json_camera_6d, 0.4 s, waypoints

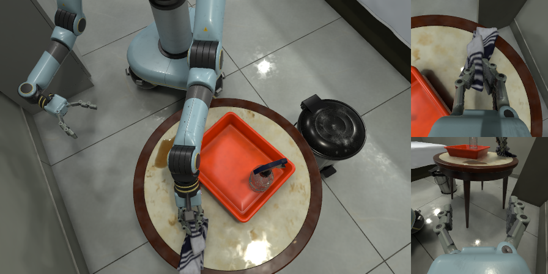R -431 -55 1015, 89 46 -2, -43 81 -40, 104. L -37 256 805, 7 87 49, -100 9 -1, 5. Camera 1397, -5 -38 -92
{"right": {"position": [-0.431, -0.055, 1.015], "rotation": [0.163, -0.362, -0.918, -0.431, 0.811, -0.396], "gripper": 0.104}, "left": {"position": [-0.037, 0.256, 0.805], "rotation": [0.055, 0.490, -0.870, -0.996, 0.090, -0.012], "gripper": 0.005}}

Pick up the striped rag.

{"right": {"position": [-0.431, -0.055, 1.015], "rotation": [0.164, -0.362, -0.918, -0.432, 0.810, -0.396], "gripper": 0.104}, "left": {"position": [-0.061, 0.203, 0.737], "rotation": [0.117, 0.493, -0.862, -0.992, 0.094, -0.081], "gripper": 0.006}}
